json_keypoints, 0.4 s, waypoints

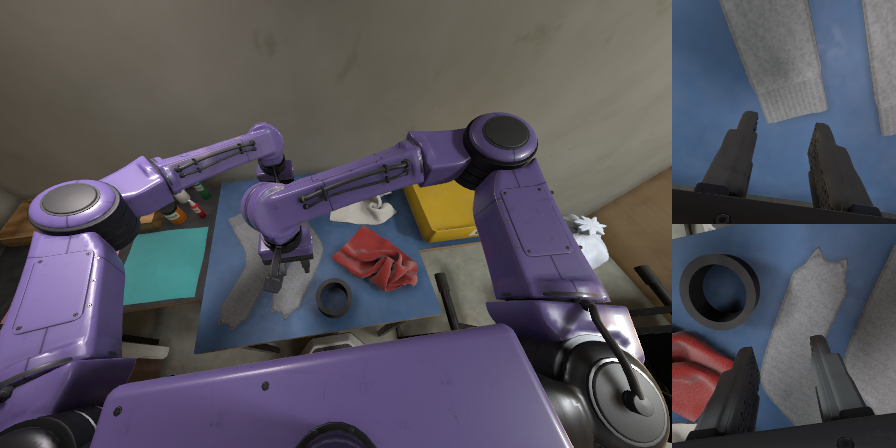R 317 56 190, -5 0 -100, 0 100 0, 41. L 595 93 119, 5 0 -100, 0 100 0, 41. Base. Head -8 58. Camera 118 -10 672, 53 -7 -85, -14 -99 0
{"right": {"points": [323.4, 56.2, 309.5, 317.1, 25.5, 189.8, 317.1, 86.5, 189.7]}, "left": {"points": [589.2, 92.9, 239.1, 594.9, 123.7, 119.3, 595.1, 62.7, 119.2]}, "base": [0.0, 0.0, 0.000], "head": [-0.141, 1.011]}

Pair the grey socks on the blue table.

{"right": {"points": [324.1, 92.8, 179.1, 317.9, 63.7, 59.3, 317.5, 121.2, 59.2]}, "left": {"points": [598.5, 93.4, 178.7, 604.3, 122.5, 58.9, 604.5, 64.9, 58.8]}}
